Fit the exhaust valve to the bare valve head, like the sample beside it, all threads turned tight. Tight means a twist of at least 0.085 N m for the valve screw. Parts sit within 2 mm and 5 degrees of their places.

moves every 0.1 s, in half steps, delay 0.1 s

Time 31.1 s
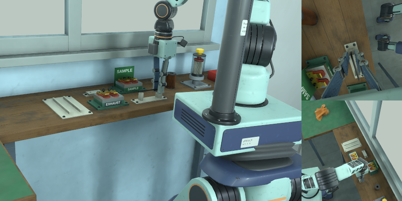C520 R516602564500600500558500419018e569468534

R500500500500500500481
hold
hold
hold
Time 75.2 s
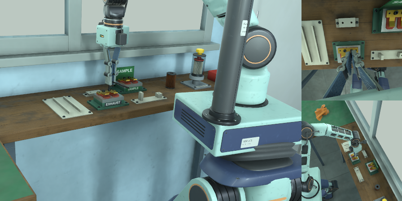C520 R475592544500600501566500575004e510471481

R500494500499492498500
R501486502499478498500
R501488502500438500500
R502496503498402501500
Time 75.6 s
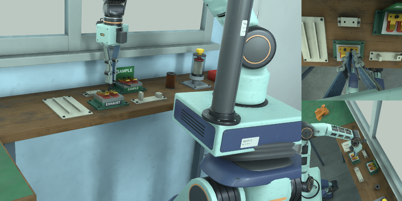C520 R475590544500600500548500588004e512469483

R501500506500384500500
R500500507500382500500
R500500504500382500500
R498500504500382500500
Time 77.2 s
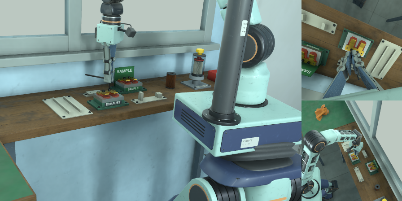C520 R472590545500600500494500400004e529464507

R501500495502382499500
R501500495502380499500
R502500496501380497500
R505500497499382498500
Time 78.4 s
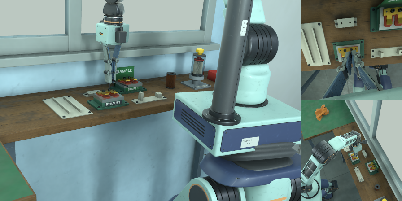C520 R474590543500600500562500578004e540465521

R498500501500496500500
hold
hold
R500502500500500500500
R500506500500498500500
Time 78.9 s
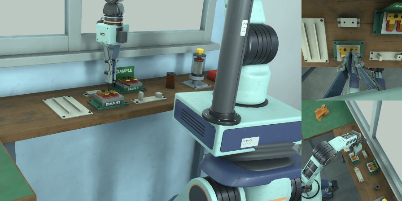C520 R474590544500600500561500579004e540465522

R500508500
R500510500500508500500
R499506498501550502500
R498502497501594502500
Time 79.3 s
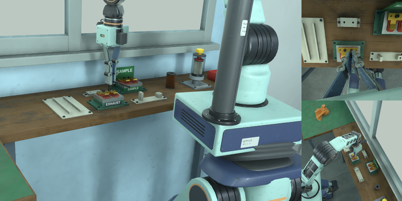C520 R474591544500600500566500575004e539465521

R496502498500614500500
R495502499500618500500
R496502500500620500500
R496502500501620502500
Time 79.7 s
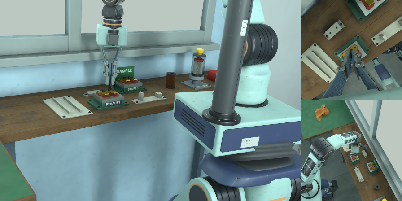C520 R473591543500600500600500500004e534464516

R497502502501618502500e477498469
R497502502501620502500
R498502504498620501500
R498502504498618501500
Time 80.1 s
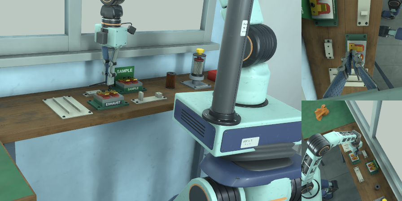C520 R473592544500600500563500422004e530464510

R500502504500620500500
R500502504500620500500
R502502503500620500500
R502502503500618500500
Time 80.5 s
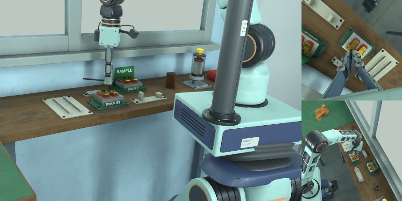C520 R472592545500600499478499402004e526464505

R504502502500618500500e478502471
R504502502500620500500
R505502501500618500500
R504502500500618500500
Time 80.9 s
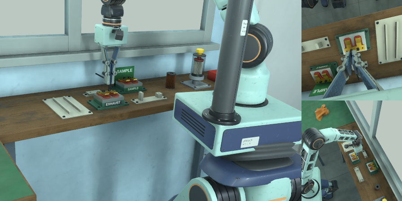C520 R473592546500600499410500456004e522465500

R504502500500618500500
R503502498500620500500
R505502497500620500500
R504502495500618500500
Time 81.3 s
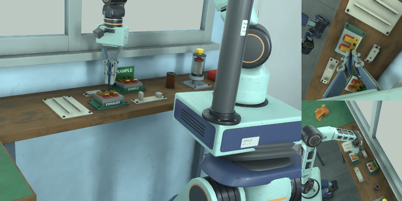C520 R474592546500600500410500543004e519466494

R502502496500618500500e477512465
R501502495500618500500
R501502495500620500500
R501502495500618500500
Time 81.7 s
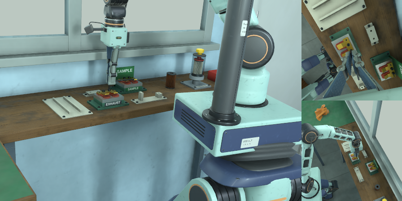C520 R475592545499600500477500597004e515468487

R500502496498620501500
R500502496497610499500
R498502497499570498500
hold
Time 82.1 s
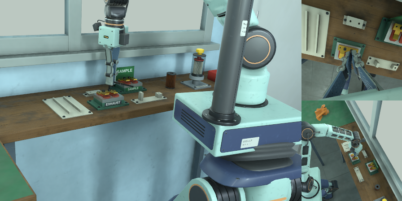C520 R475592544499600500556501583004e510471481

hold
hold
R500494500500492500500
R501486502500476500500
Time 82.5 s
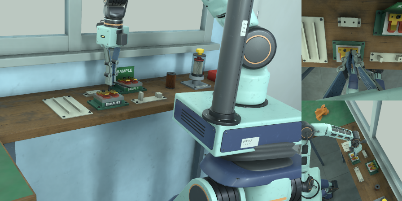C520 R475592544500600500559500581004e510471481

R501488502500438500500
R502496503500402500500
R501500506500386500500
R500498507500382500500e518488531
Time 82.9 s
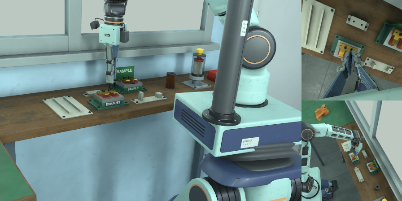C520 R475590545500600500509500600004e515467486

R499498505500380500500
R497500502500380500500
R498500504500382500500
R495500503500382500500
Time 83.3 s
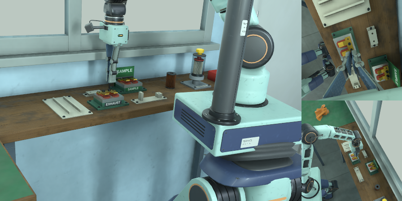C520 R475590546500600500428500570004e519465493

R497500502502380499500
R496500500502382499500
R496500500499382498500
R496500500499382498500
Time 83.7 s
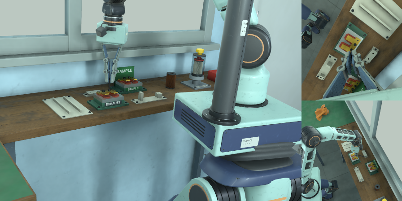C520 R473590546500600500401500487004e523464499

R496500498500382500500
R497500495500380500500
R498502497502380499500
R498500497502382499500
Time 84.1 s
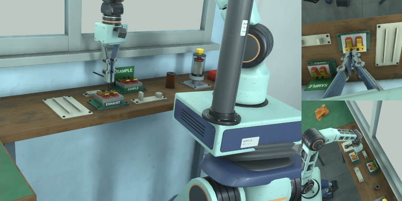C520 R473590545500600500448500414004e526464504

R500500496499380498500e512500516
R500500496499380498500
R500500496500380500500
R502500496500380500500
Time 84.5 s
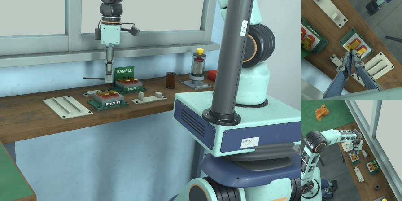C520 R472590544500600500534500406004e530464508

R504500495500382500500
R504500495501382497500
R503500498501380497500
R504502500499382498500
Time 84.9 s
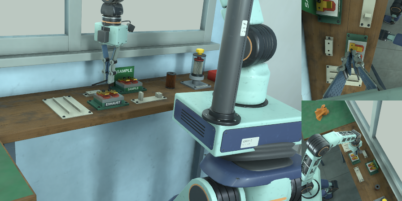C520 R473590543501600501595500469004e534464513

R505502501500382500500
R505500501500382500500
R504498502499380498500
R504500502499388498500
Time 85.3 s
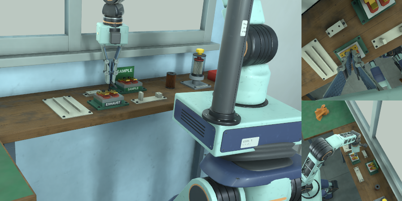C520 R474590543500600501584500554004e538465519

R501500502500430500500
hold
R499500498500496500500
hold
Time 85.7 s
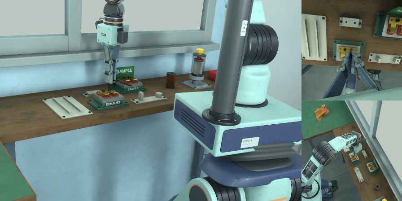C520 R474590544500600500554500584004e540465521

hold
R500502500
R500506500499500498500
R500508500e492502498
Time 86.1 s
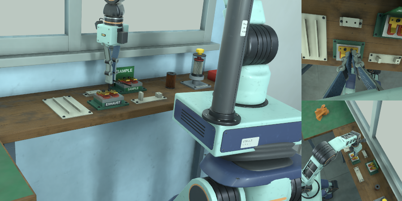C520 R474590543500600500554500584004e540466522

R500508500500506500500
R499506498501548502500
R498502497501592502500
R496502498500610500500
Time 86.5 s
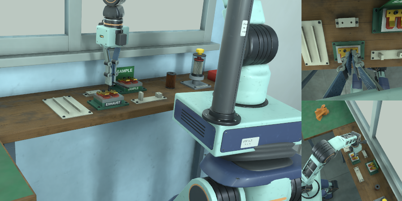C520 R474592543500600500579500561004e537465519

R496502498498614501500
R497502499498616501500
R496502500500616500500
R496502500500616500500
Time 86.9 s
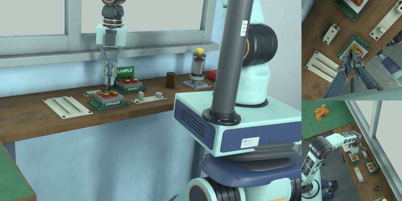C520 R473592543500600500598500479004e533464514

R497502502500616500500
R497502502501616502500e477498472
R498502504500616500500
R499502503500616500500
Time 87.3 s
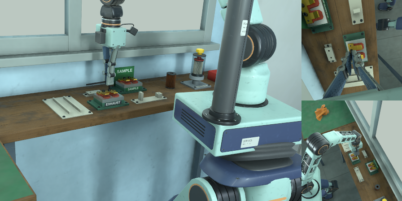C520 R473592544500600500547500412004e529464509

R500502504500616500500
R500502504501616502500
R502502503500616500500
R502502503500616500500
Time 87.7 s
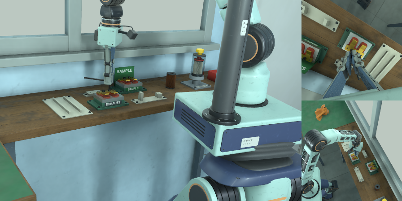C520 R473592545500600500462500407004e525464504

R504502502500614500500e481504472
R504502502501614502500
R505502501500616500500
R504502500500616500500
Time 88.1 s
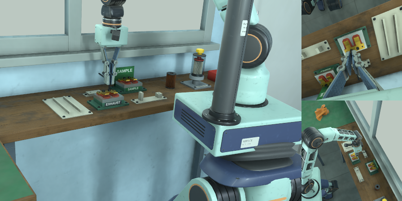C520 R473592546500600500405500469004e522465499

R504502500500616500500
R505502497500616500500
R505502497500614500500
R505502497500614500500e476510468
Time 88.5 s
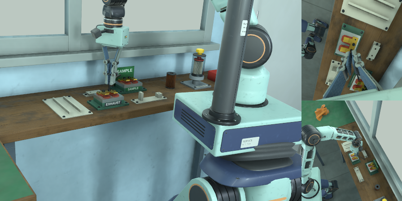C520 R474592546500600500415500552004e518466493

R504502495500616500500
R502502496500616500500
R501502495500616500500
R501502495499614498500
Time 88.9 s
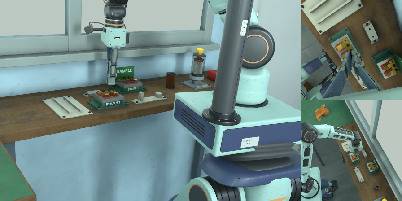C520 R475592545500600500485500599004e514468486

R500502496499614498500
R500502496500616500500e470524462
R500502496500608500500
R498502497500568500500
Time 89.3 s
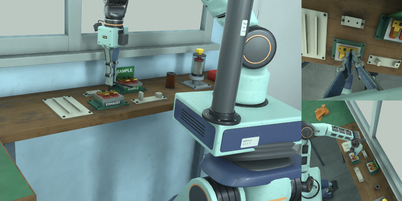C520 R475592544500600500564500577004e508473479

hold
hold
hold
R500502500499490498500
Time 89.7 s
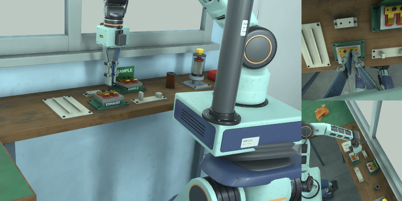C520 R475592544500600500571500570004e507473478

R500502500500482500500
R502494499500486500500
R503486501500484500500
R513480506499448498500
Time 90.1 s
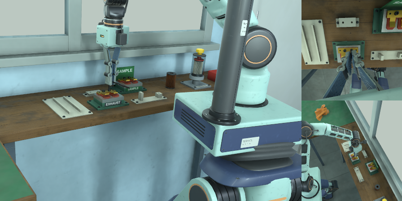C520 R475591544500600500563500578004e509472479

R525476515500406500500
R537480523500386500500
R543484526500382500500
R544490527499382498500
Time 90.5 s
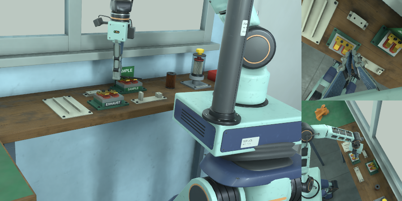C520 R482587548500600500489500599004e519465487

R544494527499382498500
R541496527500382500500
R542496524500382500500
R542498524502382499500e533488525
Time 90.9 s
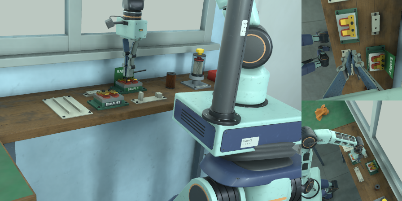C520 R491585554500600500416500554004e528461495

R541500522502382499500
R541502522501382497500
R541502522499382498500
R540504521499382498500
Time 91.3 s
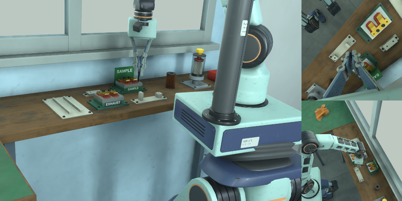C520 R500586558500600500405500470004e535459501

R541506518500380500500
R541508518500380500500
R542510517501380497500
R542512517501382497500
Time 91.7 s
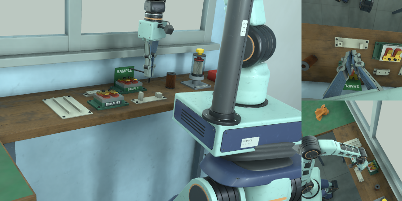C520 R509587562500600500464500407004e542458506

R540516516500382500500
R532524511500382500500
R525528506501388497500e509506523
R511522503502430499500e499506514
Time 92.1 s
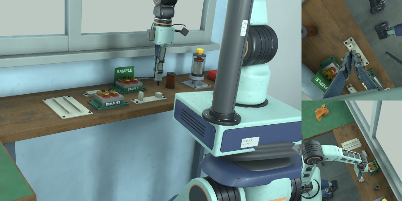C520 R516592565500600500548500412004e546458511

R502518499500474500500
hold
hold
hold
